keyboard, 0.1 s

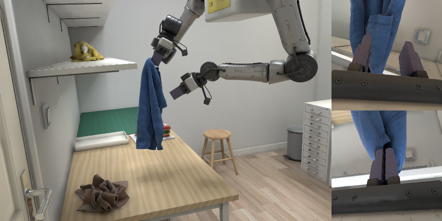R -49 50 1205, -49 86 -13, 26 0 -97, 3. L 31 184 1147, -84 50 23, -26 -1 -96, 48. Base. Camera 576, -1 22 98, 100 6 0

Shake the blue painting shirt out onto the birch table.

R> x3 L> a3 w2
